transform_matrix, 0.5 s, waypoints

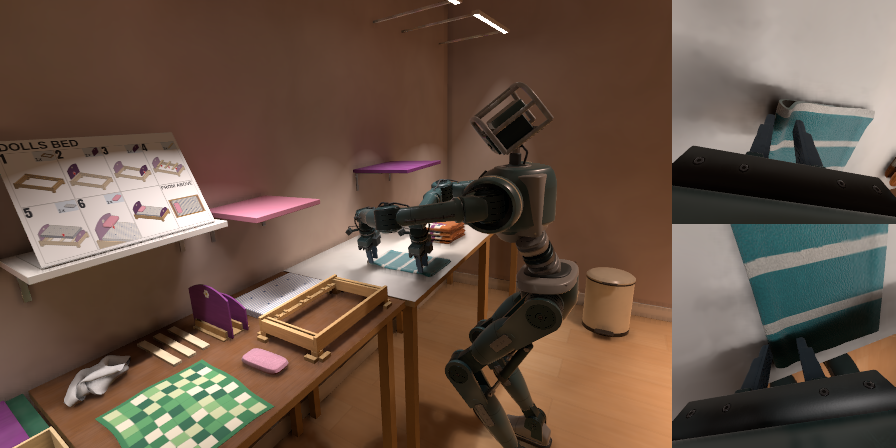R 319 129 819, 3 -27 -96, 0 -96 27, 35. L 545 135 819, 3 -27 -96, 1 -96 27, 27. Base. Camera -277 1404 1362, 60 -76 -25, -79 -61 -7
right matrix: 1.000 0.001 0.031 0.319 0.009 -0.962 -0.272 0.129 0.030 0.272 -0.962 0.819; gripper: 0.035
left matrix: 1.000 0.007 0.027 0.545 0.014 -0.962 -0.273 0.135 0.024 0.273 -0.962 0.819; gripper: 0.027
base: 0.000 0.000 0.000

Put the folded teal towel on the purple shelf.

right matrix: 1.000 0.002 0.026 0.319 0.006 -0.985 -0.173 0.131 0.025 0.173 -0.985 0.848
left matrix: 1.000 0.007 0.030 0.544 0.012 -0.985 -0.172 0.136 0.028 0.172 -0.985 0.848; gripper: 0.035
